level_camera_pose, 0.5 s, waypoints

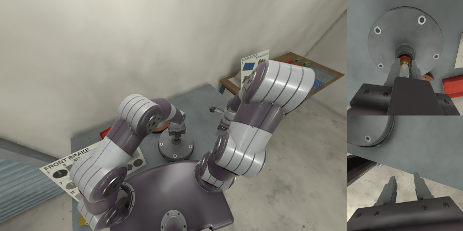R 269 600 325, 0 100 0, 51 0 86, 42. L 17 671 327, 0 100 2, -99 0 -15, 25. Base. Camera 845, 0 81 59, 100 0 0
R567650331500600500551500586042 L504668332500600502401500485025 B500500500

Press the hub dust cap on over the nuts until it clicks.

L504667331500600502401500486040
